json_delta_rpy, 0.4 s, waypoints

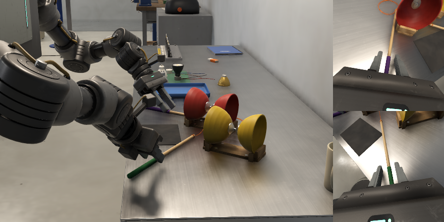R 478 -95 23, 34 63 -70, 88 -48 0, 34. L 491 296 22, 63 -33 -71, -47 -88 0, 34. Camera 580 -1082 460, -6 95 -31, 100 7 0

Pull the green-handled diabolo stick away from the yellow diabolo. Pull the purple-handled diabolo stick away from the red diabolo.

{"right": {"position": {"x": -0.7, "y": -0.3, "z": -10.1}, "rotation": {"roll": 0.0, "pitch": 0.0, "yaw": -0.5}}, "left": {"position": {"x": -0.6, "y": -0.1, "z": -9.6}, "rotation": {"roll": 0.0, "pitch": -0.1, "yaw": 0.8}}}
